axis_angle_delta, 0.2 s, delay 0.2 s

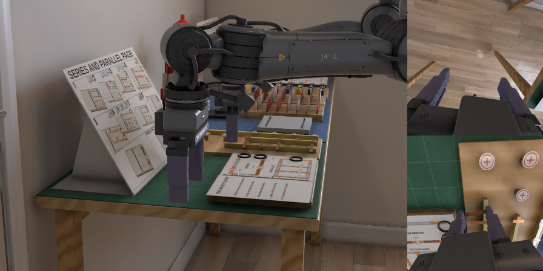R 465 -244 54, 0 0 -100, 14 -99 0, 40. L 429 419 146, 0 0 -100, 0 -100 0, 94. Base. Camera 214 1330 466, 20 -95 -25, -98 -20 0

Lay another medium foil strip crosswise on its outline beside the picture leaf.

right position: -2.5 8.7 0.4; rotation: 0.00 0.00 1.00 33.9; gripper: 3.8
left position: 0.0 0.0 0.0
